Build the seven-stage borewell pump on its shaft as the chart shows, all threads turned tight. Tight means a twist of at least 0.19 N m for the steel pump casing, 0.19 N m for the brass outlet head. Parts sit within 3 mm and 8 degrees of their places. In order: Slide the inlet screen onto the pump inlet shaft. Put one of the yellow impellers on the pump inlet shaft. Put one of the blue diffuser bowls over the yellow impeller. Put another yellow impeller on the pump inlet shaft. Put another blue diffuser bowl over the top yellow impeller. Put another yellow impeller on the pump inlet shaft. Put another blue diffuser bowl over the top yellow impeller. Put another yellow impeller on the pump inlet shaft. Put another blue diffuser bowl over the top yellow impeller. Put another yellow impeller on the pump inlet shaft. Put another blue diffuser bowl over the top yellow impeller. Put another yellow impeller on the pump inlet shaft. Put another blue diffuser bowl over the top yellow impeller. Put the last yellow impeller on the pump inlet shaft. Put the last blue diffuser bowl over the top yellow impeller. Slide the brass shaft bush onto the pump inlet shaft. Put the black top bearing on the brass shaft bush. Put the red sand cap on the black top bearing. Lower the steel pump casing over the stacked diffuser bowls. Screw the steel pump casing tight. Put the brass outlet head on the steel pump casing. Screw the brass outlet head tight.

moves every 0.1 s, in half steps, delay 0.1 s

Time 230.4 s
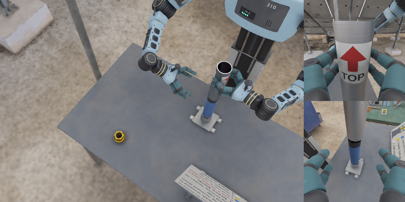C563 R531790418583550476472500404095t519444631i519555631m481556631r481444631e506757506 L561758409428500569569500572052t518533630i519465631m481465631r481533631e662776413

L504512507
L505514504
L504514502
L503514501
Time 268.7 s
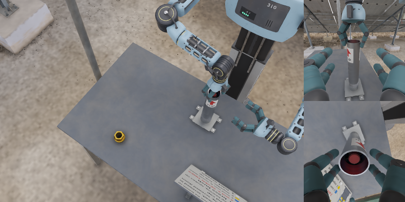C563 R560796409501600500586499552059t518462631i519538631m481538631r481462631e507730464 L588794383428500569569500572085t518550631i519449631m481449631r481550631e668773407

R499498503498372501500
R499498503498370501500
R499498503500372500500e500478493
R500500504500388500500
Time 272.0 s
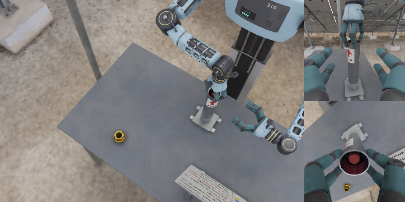C563 R560796409500600500527500404043t519471631i519530631m481529631r481471631e509740467 L588794383428500569569500572085t518550631i519449631m481449631r481550631e668773407

R500498504500632500500
R500498504500630500500e511524507
R500498504500630500500
R500498504500632500500
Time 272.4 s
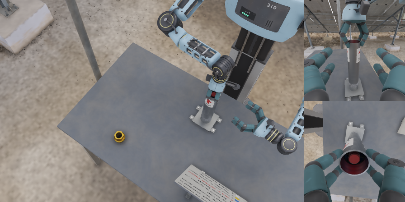C563 R560796410500600500459500409043t519471631i519530631m481529631r481471631e511745468 L588794383428500569569500572085t518550631i519449631m481449631r481550631e668773407

R500498504500628500500
R500498504500610500500
R499498503498586501500
R499498503498570501500e507512503
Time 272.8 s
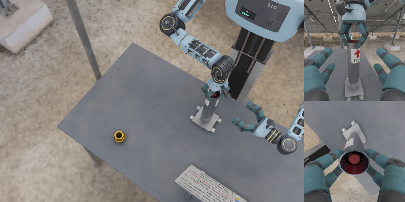C563 R560796410500600500405500470043t519471631i519530631m481529631r481471631e514750470 L588794383428500569569500572085t518550631i519449631m481449631r481550631e668773407

R499498503498564501500
R499498503499562498500
R499498503499562498500
R499498503500562500500
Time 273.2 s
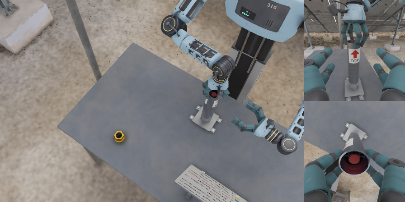C563 R560796410500600500401500510043t519470631i519530631m481529631r481471631e515752471 L588794383428500569569500572085t518550631i519449631m481449631r481550631e668773407

R500498504500564500500
R499498503500564500500
R499498503500560500500
R499500503498544501500i500478494m500479494r500519494
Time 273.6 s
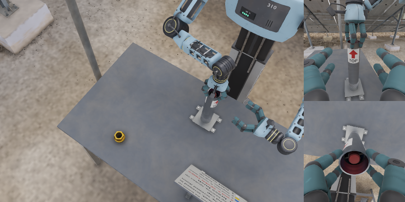C563 R561796410500600500409500541043t518470631i519530631m481529631r481471631e518756471 L588794383428500569569500572085t518550631i519449631m481449631r481550631e668773407

hold
hold
Rt500515497i500477494r500519495
R497500502500506500500t500516497i500476493m500478494r500520494
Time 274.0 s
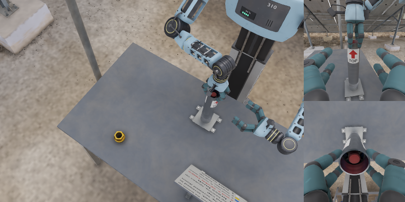C563 R561796410499600500420500560044t518470631i519530631m481529631r481472631e519757472 L588794383428500569569500572085t518550631i519449631m481449631r481550631e668773407

Rt500512498i500482496m500483496r500515496
Rt500504499i500494499m500494499r500505499
Rt500499500i500501500m500501500r500499500
Rt500497500i500503500m500504500r500497500
R498500501t500496500i500505500m500505500r500495500
Rt500486500i500514500m500516500r500484500
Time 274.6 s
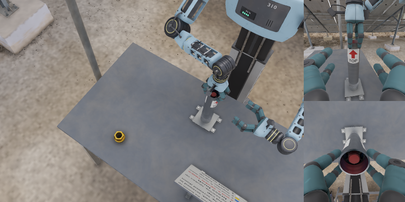C563 R561796410499600500421500561048t518467631i519532631m481530631r481469631e519757472 L589794383428500569569500572085t518550631i519449631m481449631r481550631e668773407

Rt500488500m500515500r500483500
Rt500492500i500509500m500511500r500487500
Rm500504500r500496500
hold
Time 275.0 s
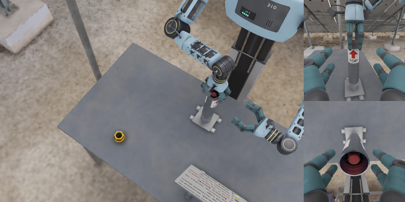C563 R560796410499600500421500562072t518455631i519544631m481544631r481455631e519757472 L588794383428500569569500572085t518550631i519449631m481449631r481550631e668773407

R499498503
R499494503500498500500
R499488503500496500500r500501500
R499476503500488500500e492484491
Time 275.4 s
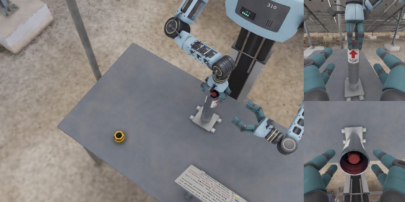C563 R560796410499600500421499561072t518455631i519544631m481545631r481455631e519757472 L588794383428500569569500572085t518550631i519449631m481449631r481550631e668773407

R498464504500478500500
R485446510500470500500
R465434515500466500500
R438428525500466500500e439444515
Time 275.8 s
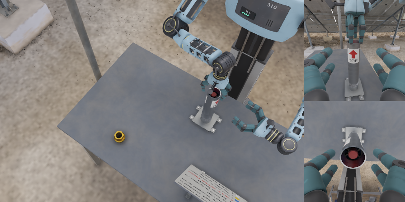C563 R559789410499600500414499551072t518455631i519544631m481545631r481455631e517754471 L588794383428500569569500572085t518550631i519449631m481449631r481550631e668773407

R417432533500466500500e416418532
R398454541502468499500e408408553
R390480543502468499500e422426571
R390516543502468499500
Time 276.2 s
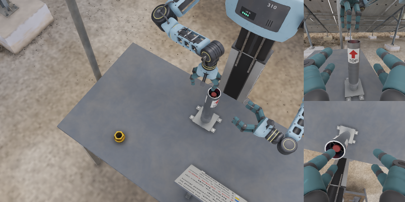C563 R545779415499600499405500532072t518455631i519544631m481545631r481455631e505743476 L588794383428500569569500572085t518550631i519449631m481449631r481550631e668773407

R396544542500468500500
R406568538500472500500
R417578533501476502500
R433572525501480502500
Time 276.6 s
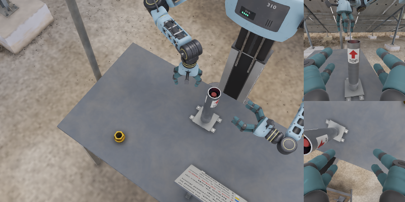C563 R527787422500600500401500514072t518455631i519544631m481545631r481455631e496738490 L588794384428500569569500572085t518550631i519449631m481449631r481550631e668773407

R452556521501484502500
R472532513
R488514507
hold
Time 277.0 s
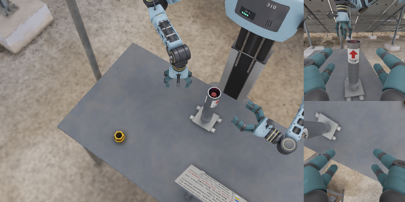C563 R519796425500600500400500505072t518455631i519544631m481545631r481455631e496739498 L588794383428500569569500572085t518550631i519449631m481449631r481550631e668773407

hold
hold
R501498502
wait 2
R503498501
hold
R503498501
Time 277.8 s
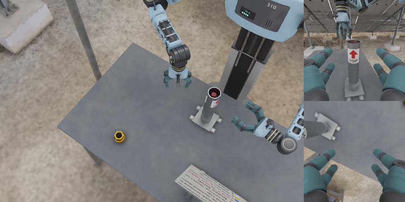C563 R519796425500600500400500506072t518455631i519544631m481545631r481455631e496739498 L588794383428500569569500572085t518550631i519449631m481449631r481550631e668773407

hold
hold
B503499500
B510494500
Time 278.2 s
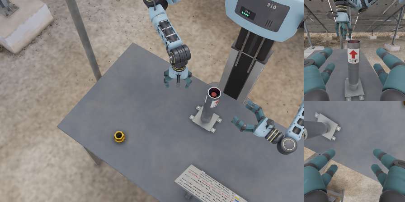C563 R519796425499600500400499506072t518455631i519544631m481545631r481455631e496739498 L588794383428500569569500572085t518550631i519449631m481449631r481550631e668773407

B521488500
B533483501
B542479501
B547475501
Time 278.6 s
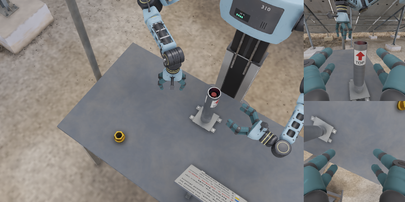C563 R509795420499600500400499505072t518455631i519544631m481545631r481455631e487739493 L579793379428500569569501572085t518550631i519449631m481449631r481550631e660773403

B550474500
B550474501
B547475501
B540478501
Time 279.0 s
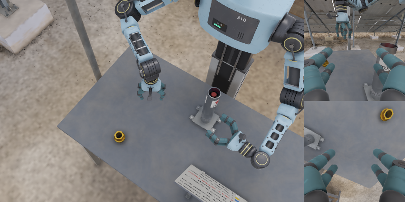C563 R486796408500600500400500505072t518455631i519544631m481545631r481455631e466739483 L556794367428500569569500572085t518550631i519449631m481449631r481550631e639773393

B532483500
B522489500
B511494500
hold
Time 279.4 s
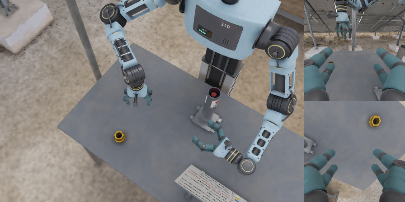C563 R473796402500600500400500505072t518455631i519544631m481545631r481455631e451739476 L543794361428500569569500572085t518550631i519449631m481449631r481550631e625773386

hold
hold
hold
hold
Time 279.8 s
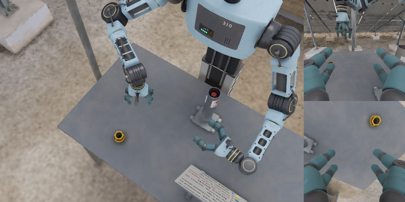C563 R475795403499600500400499505072t518455631i519544631m481545631r481455631e451739476 L545793362428500569569500572085t518550631i519449631m481449631r481550631e624773386

hold
hold
hold
hold
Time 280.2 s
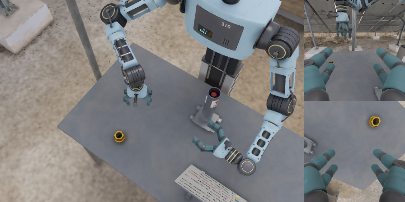C563 R474796402500600500400500505072t518455631i519544631m481545631r481455631e451739475 L544794361428500569569500572085t518550631i519449631m481449631r481550631e624773386

R502504503 L502504503
R500518500e501518497 L500518500e496518498
R500536500e501538497 L498536501e496536498
R500554500e501552497 L498554501e496550498
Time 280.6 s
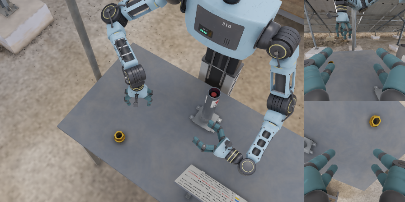C563 R474798402499600500400499505072t518455631i519544631m481545631r481455631e451740475 L544796362428500569569500572085t518550631i519449631m481449631r481550631e623773386

R501562502e502556499 L501562502e493554497
R502560503e502556499 L502560503e494552499
R502554503e502554499 L502552503e496550498
R501546502e499550498 L502546503e499550498
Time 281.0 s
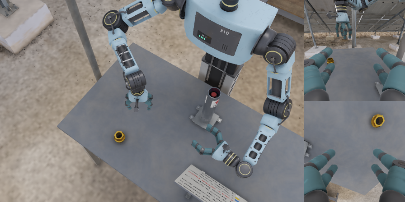C563 R474808402500600500400499505072t518455631i519544631m481545631r481455631e451749475 L544806362428500569569500572085t518550631i519449631m481449631r481550631e623782386

R501548502e499550498 L501548502e499550498
R501548502e499550498 L501548502e499552498
R501542502e499550498 L501542502e502552499
R501526502e499536498 L501526502e502540499
